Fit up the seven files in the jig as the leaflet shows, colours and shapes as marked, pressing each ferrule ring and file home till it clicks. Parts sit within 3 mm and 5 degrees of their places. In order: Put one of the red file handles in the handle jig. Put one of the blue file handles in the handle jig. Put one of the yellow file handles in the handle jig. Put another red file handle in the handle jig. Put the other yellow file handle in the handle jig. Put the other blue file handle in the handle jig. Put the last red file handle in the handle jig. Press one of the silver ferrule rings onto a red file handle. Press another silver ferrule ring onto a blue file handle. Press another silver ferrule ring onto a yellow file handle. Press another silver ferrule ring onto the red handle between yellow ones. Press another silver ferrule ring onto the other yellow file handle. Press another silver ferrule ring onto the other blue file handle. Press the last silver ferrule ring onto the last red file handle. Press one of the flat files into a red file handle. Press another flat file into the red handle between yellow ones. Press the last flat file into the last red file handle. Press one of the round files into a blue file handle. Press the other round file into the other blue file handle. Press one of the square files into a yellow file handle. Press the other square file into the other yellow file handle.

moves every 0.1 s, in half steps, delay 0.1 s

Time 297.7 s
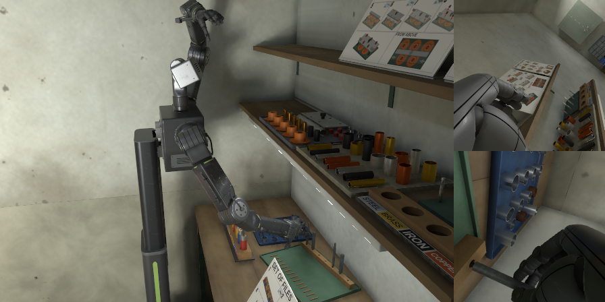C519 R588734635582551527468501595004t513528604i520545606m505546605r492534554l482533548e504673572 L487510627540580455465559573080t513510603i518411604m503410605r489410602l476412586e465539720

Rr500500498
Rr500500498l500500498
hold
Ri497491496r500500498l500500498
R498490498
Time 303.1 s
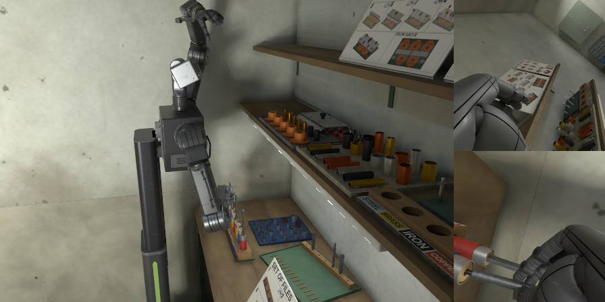C519 R501712685557555561428498570002t512529604i520544605m505546605r491536547l482535543e487679570 L487510627540580455465559573080t513510603i518411604m503410605r489410602l476412586e465539720

R498514500
R500512500
R500514500
R502516500
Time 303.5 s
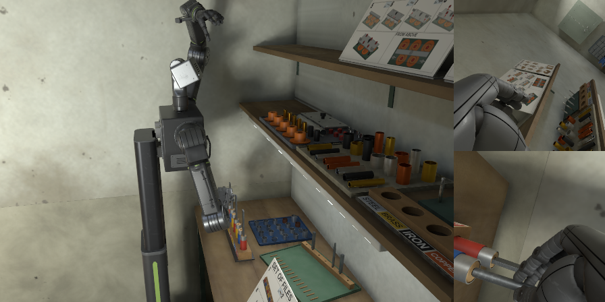C519 R501714685558554561428498570002t511529604i520544605m506546605r491536547l482535543e487679570 L487510627540580455465559573080t513510603i518411604m503410605r489410602l476412586e465539720

R502518500
R502520500t507530485
R502520500
Rt507531484m498485491
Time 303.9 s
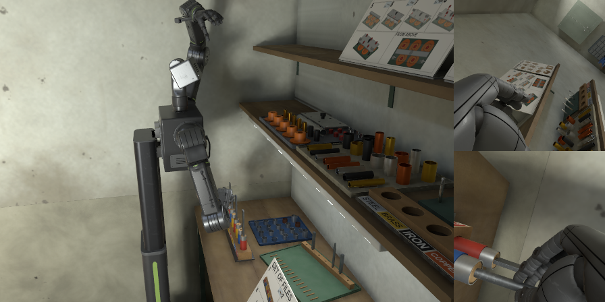C519 R501715685558554561429497570002t509529604i519543605m505545605r491536547l482535543e487679571 L486510627540580455465559573080t513510603i518411604m503410605r489410602l476412586e465539720

hold
hold
hold
hold
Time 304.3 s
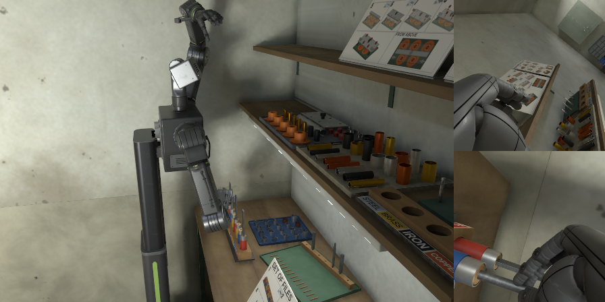C519 R501716685558554561429497570001t506530603i519541604m507546605r491536547l482535543e487679571 L486510627540580455465559573080t513510603i518411604m503410605r489410602l476412586e465539720

R502506500t505516494i499494497m498491495
R500500500t500499500i500499500m500499500
R500498500i500501500m500501500
R498494500t501499500i500502500m501502500
R494478496500502500500t501499500i500503500e482502495
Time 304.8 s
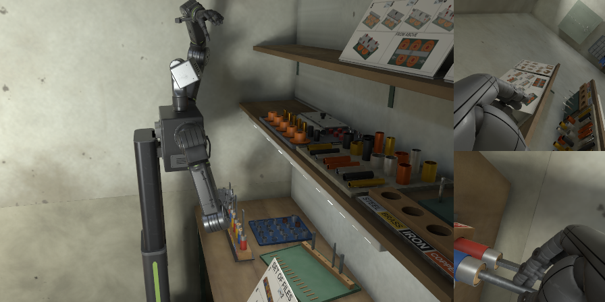C519 R501716685558555561429498570004t505527604i519541604m506548606r491536547l482535543e487680571 L487510627540580455465559573080t513510603i518411604m503410605r489410602l476412586e465539719

R490456492i500504500m500502499e474504491
R487426489500506498500t503493500i500512500m500508499r500500502l500499503e466504489
R489402486500510498500t504488501i500517501m499513500r500499503e464506490
R507394468504520500500t505490501i500515501m499511500r500497504l500498505e457502478
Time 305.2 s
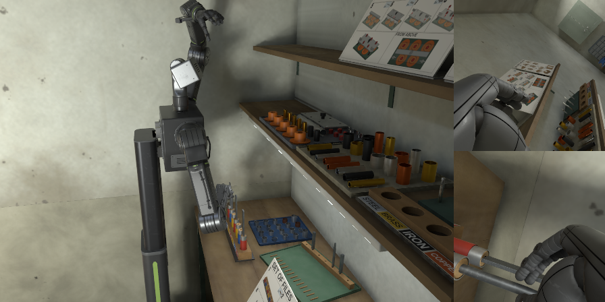C519 R500708684559555560430498571015t508523604i519549604m507553605r491536548l482534544e484680569 L487510627540580455465559573080t513510603i518411604m503410605r489410602l476412586e465539719

R526400445506528502500t503495500r500499505e448498462
R546430418510536504500t502499500r500500503l500500502
R564460399514542505500r500501503l501500501
R573490389516546505500i501501500r500500502l501500501
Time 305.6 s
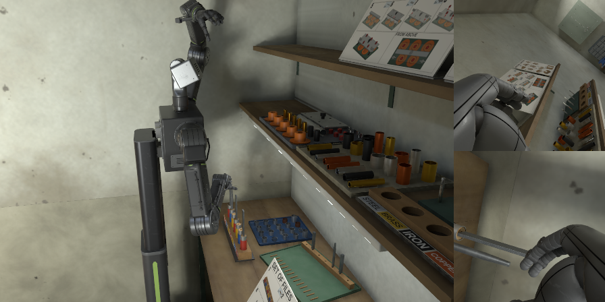C519 R505693675567554552442495581032t512516604i519561605m506562605r491534553l481533548e476680564 L487510627540580455465559573080t513510603i518411604m503410605r489410602l476412586e466539719

R579508384514546505500
R581520386512544503500l500500501
R585526390510542502500l500500501
R589528394508540502500
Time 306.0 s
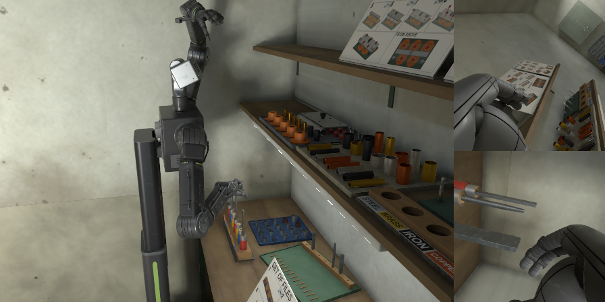C519 R518694655576553538464486592033t512516604i520562605m506562605r492534555l482533549e467674551 L487510627540580455465559573080t513510603i518411604m503410605r489410602l476412586e466539719

R592530398506538500500
R596530402504536500500
R600530404500534498500
R606530407496532498500
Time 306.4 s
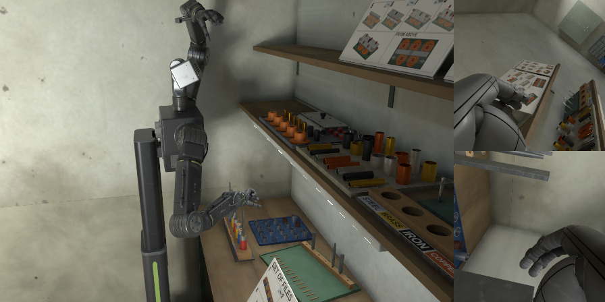C519 R534698638582552524484482597033t512516604i520562605m506562605r492534555l482533550e462670545 L487510627540580455465559573080t513510603i518411604m503410605r489410602l476412586e465539719

R608530411492530498500
R613530417490528496500
R613530419488526497500
R615530421488524497500
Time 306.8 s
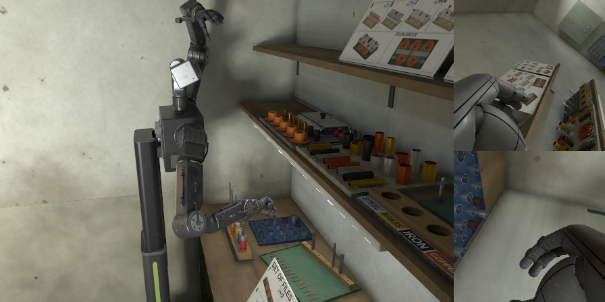C519 R552703623585552508499486599033t512516604i520562605m506562605r492534555l482533550e465669543 L487510627540580455465559573080t513510603i518411604m503410605r489410602l476412586e465539719

R617532423486524497500
R617536427486524497500
R617540429486524497500
R615546433486524497500
